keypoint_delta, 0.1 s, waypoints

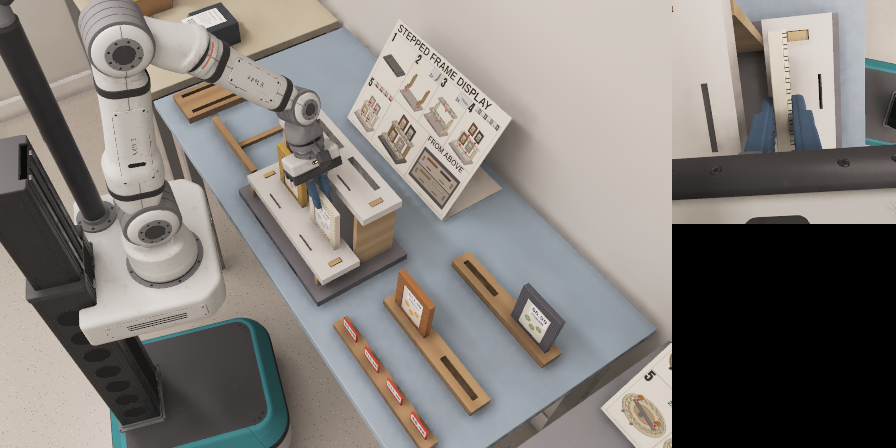R -34 1068 870, 19 94 -28, -85 2 -53, 14. Base. Camera 1252, 0 80 60, 100 0 0

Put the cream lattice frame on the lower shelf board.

R499507510491499485513497499
